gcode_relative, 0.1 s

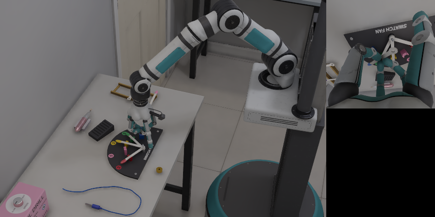R 568 315 882, 1 0 -100, 94 34 1, 7, tips 0 -11 133, 98 -31 140, 8 10 133, -6 8 131, -97 -32 140. Base. Camera 118 1764 2300, 18 -74 -65, -97 -24 0

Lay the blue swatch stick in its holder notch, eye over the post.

G91 G1 X-0.4 Y0.8 Z-4.4 A0.0 B0.0 C0.0 S0.0
